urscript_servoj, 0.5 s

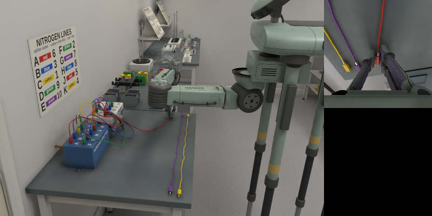R joints -19 93 90 116 -92 -86 5, 568 -292 779, 0 -5 -100, 98 -21 1, 12. Torso joints 596. Base. Camera 417 1201 1443, 12 -91 -38, -99 -14 1
servoj([-0.3263, 1.6175, 1.5745, 2.0220, -1.6073, -1.4952, 0.0891])
rq_move(229)
set_torso([0.596])
set_base([0.000, 0.000, 0.0000])

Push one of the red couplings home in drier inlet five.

servoj([-0.3056, 1.6672, 1.5287, 2.0004, -1.6703, -1.5708, 0.0879])
rq_move(254)
set_base([0.000, 0.000, 0.0002])
